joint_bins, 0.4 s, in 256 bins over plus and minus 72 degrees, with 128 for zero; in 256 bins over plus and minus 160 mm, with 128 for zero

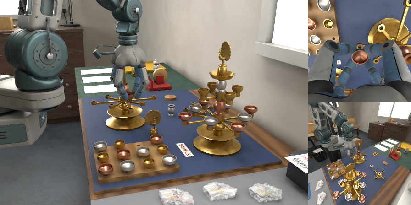R joints 39 -71 6 127 0 47 -13, 444 52 167, 0 0 -100, 71 70 0, 35, tips 0 -25 157, 27 0 157, 0 28 158, -27 0 158. Torso joints 586. Base. Camera 270 -872 460, 25 91 -33, 96 -27 0

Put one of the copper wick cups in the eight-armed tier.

128 128 134 131 128 118 128 32 128 128 128 128 129 128 128 128 128 128 129 129 128 128 128 128
